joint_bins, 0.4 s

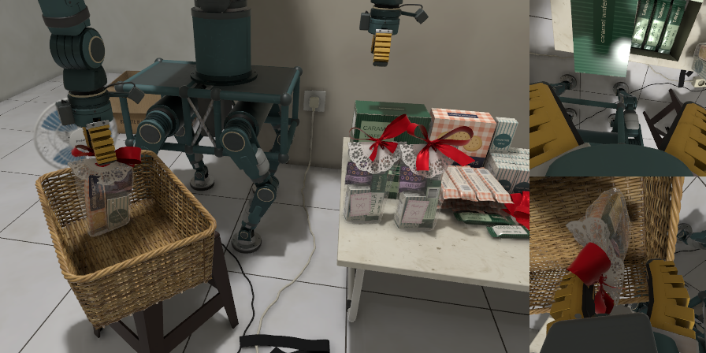R joints 112 66 4 105 -19 -10 45, -80 -499 197, 0 0 -100, -70 72 0, 53. L joints -38 83 -17 94 2 15 32, 457 -86 302, 0 0 -100, 0 -100 0, 87. Torso joints 26. Camera 364 -1123 555, -16 85 -51, 98 19 1

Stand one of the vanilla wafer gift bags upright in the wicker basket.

129 82 130 172 132 130 128 153 128 128 128 128 128 128 128 254 128
